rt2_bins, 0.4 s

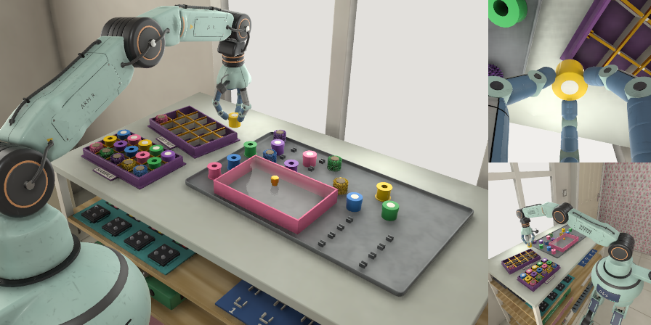R 75 -686 85, 1 0 -100, 99 -15 1, 32, tips 0 -24 147, 21 12 146, -21 12 147. Base. Camera -846 297 737, 57 -64 -52, -75 -66 -2

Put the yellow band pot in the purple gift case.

0 128 128 128 128 128 128 224 128 128 128 128 128 128 128 128 128 167 129 128
